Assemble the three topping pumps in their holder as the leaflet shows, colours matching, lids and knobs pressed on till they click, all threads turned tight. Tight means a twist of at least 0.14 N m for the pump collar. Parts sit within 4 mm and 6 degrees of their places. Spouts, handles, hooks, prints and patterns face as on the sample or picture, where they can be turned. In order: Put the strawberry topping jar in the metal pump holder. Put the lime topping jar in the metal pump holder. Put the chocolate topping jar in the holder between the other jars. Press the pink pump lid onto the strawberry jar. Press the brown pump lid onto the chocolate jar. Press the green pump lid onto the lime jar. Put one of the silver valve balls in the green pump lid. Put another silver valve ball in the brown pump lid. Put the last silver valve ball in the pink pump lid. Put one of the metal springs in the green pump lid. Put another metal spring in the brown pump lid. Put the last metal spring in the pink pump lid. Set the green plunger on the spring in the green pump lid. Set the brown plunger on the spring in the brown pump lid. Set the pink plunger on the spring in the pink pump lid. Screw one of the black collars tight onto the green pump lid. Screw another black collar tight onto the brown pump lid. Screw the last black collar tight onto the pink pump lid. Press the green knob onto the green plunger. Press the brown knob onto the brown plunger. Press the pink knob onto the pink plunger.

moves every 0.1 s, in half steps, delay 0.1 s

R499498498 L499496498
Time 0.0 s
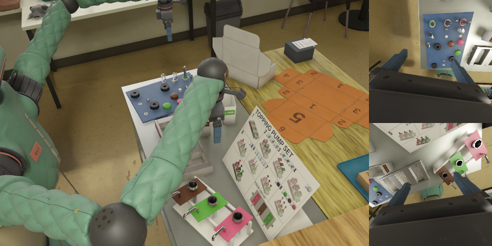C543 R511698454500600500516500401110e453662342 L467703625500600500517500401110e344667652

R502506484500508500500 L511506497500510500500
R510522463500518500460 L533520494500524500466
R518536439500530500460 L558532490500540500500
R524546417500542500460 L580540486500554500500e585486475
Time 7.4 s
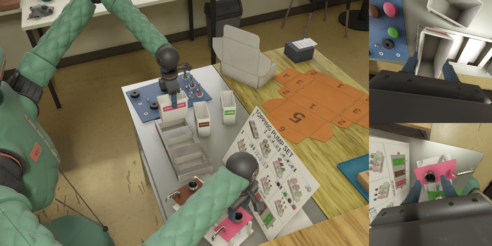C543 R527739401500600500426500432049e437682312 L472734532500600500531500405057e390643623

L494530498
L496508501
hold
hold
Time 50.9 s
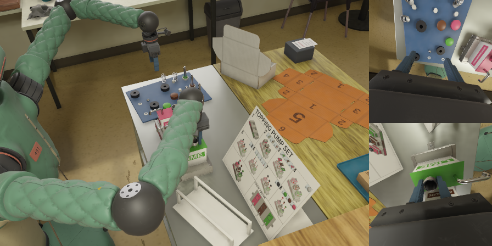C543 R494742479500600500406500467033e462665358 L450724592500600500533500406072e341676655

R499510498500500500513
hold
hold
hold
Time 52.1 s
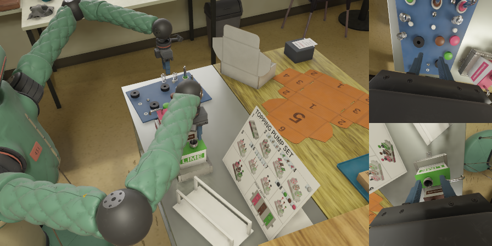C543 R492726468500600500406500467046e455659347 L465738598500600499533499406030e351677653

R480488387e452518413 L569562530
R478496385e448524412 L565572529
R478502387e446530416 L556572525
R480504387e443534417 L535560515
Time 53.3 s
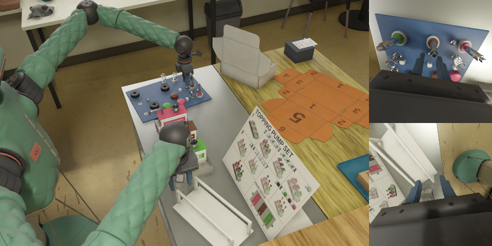C543 R483725419500600500405500467046e426670305 L485763607500600500533500406029e368680649

hold
L496494499
R498498499
hold
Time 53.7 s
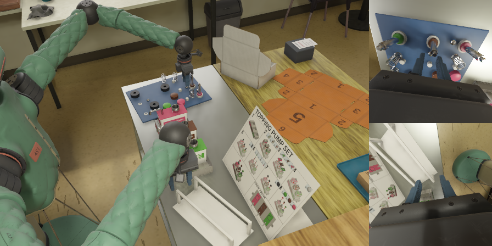C543 R483725419500600500405500467046e426670305 L485762607500600500533500406029e368680649

hold
hold
L498514499
L498530499
L498534499
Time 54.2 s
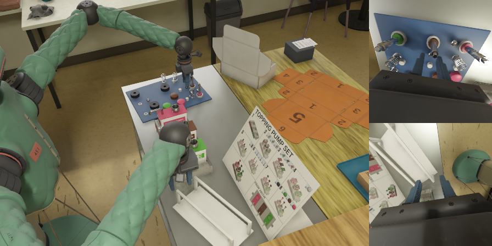C543 R483725419500600500405500467046e426670305 L485764607500600500533500406029e368681649

L498526499
L499514498
R496496499 Le519498492
hold
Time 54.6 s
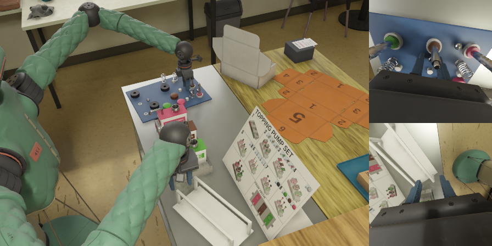C543 R483725419500600500405500467046e427670305 L485770607500600500533500406029e369683649

L498494499500500500483
hold
hold
hold
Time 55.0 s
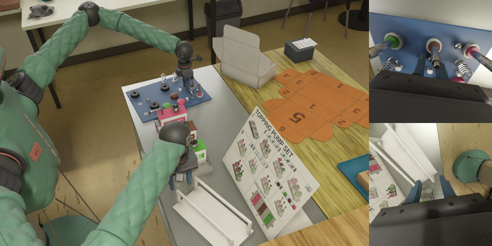C543 R483725419500600500405500467046e426670305 L485770607500600500533500406014e369682649

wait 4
L499498498
hold
hold
L499472489
L499444479
L501424455e518468486
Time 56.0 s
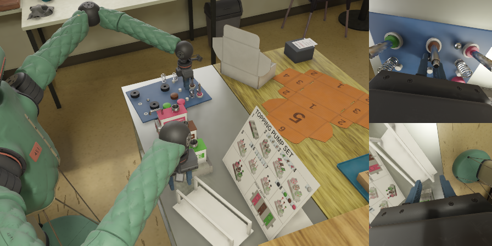C543 R483725419500600500405500467046e427670305 L485768607500600500533500406014e369682649

L503418433
L504422412
L504434406e546468473
L505442400e554466467
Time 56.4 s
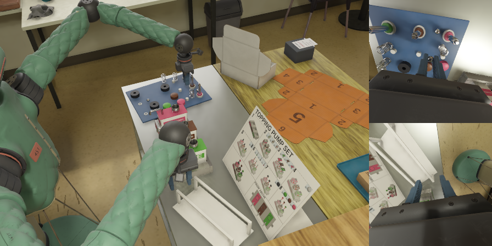C543 R483725419500600500405500467046e426670305 L486753594500600500533500406014e372675646

L506448398e557466463
L504454396e558468461
L505456392e561468458
L505460392e564470453
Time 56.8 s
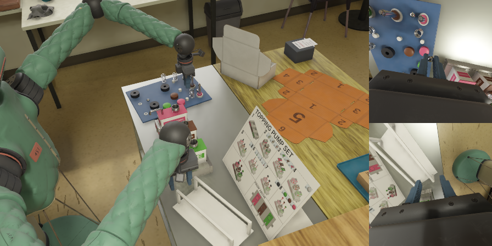C543 R483725419500600500406500467046e427670305 L487742572500600500533500406014e382667640

R498498499 L506464390e565470449
L505468392e566472447
L504470389e567474443
L503474391e568476439
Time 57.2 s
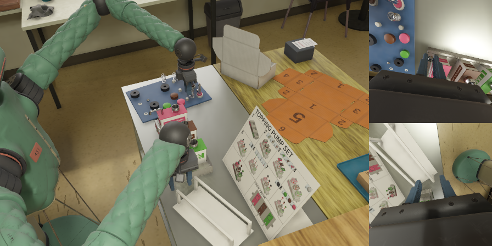C543 R483725419500600500405500467046e426670305 L489735549500600500533500406014e393660630

L504476389e566478437
L505478392e567480433
L506482390e566484430
L506486390e564486428
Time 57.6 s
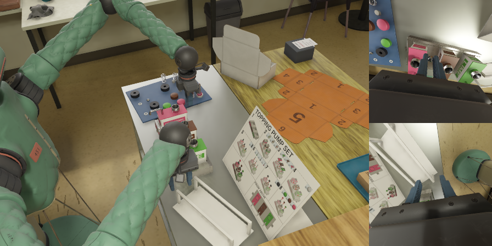C543 R483725418500600500405500467046e426670305 L490730525500600501533501406014e406653617

L504492389e566490422
L504496389e564494420
L504502389e565500416
L505516394e563508417
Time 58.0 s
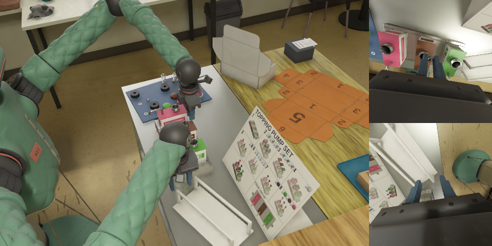C543 R483725418500600500405500467046e427670305 L492729501500600500533501406014e418649601

L504528404e559516422
L503536433e546520442
L501536465
L499524489
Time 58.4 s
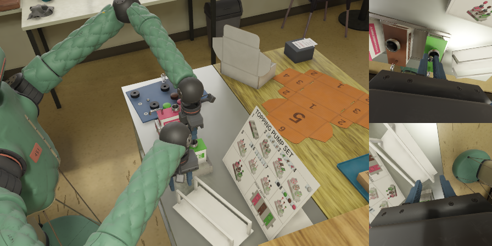C543 R483725418500600500406500467046e427669306 L493734481499600501533501406014e428650586

hold
hold
hold
hold
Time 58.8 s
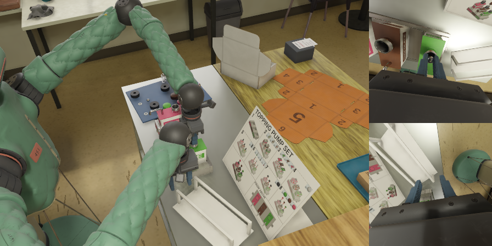C543 R483725419500600500406500467046e427669306 L494738480500600500533500406014e430651585

hold
L497498503
L497498505
hold
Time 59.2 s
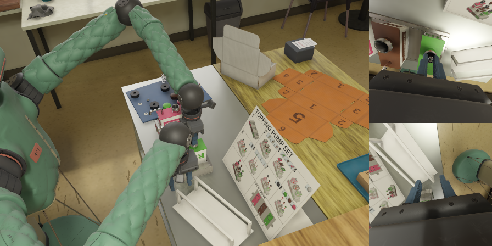C543 R483725418500600500405500467046e427670306 L494738479500600500533500406014e430651585

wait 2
L498498501500500500509
hold
L498496501
hold
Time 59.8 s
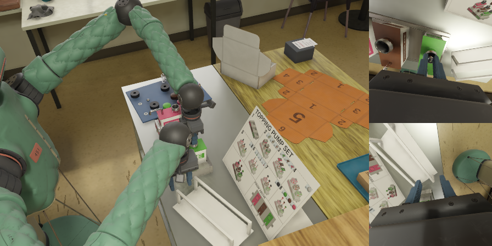C543 R483725418500600500405500467046e427670306 L493738480500600500533500406020e430652585

L497482505
L490458514
L478442536498498499506
L463442565e457482555
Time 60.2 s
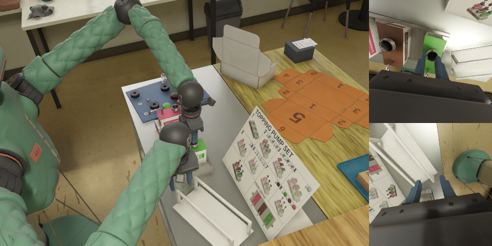C543 R483725418500600500406500467046e427670306 L493734481500600500533500406023e428650586

L452456591500496500500e444486570
L447472600e441498578
L445490599500496500500e440512579
L445500601500494500500e436516580
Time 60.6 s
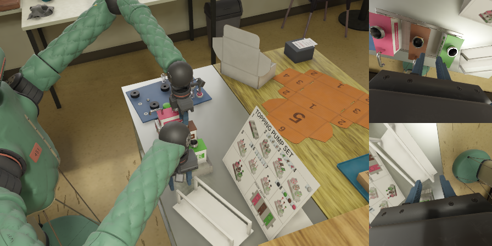C543 R483725419500600500406500467046e427669306 L484725498500600500535500406029e415646602

L444508603e434522580
L445510601502496501500e435528576
L444516603502494501500e428532576
L445520599e428536572
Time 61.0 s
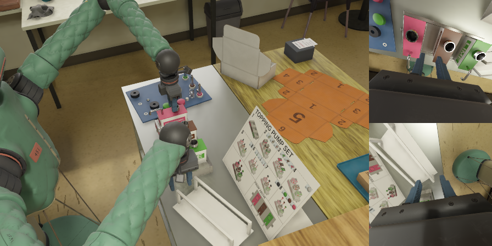C543 R483725418500600500405500467046e427670305 L472727519501600500539500408029e399650621

L445524599499496502500e424540569
L445526599500496500500e423544565
L445532599500494500500e420548562
L446534597e419554557
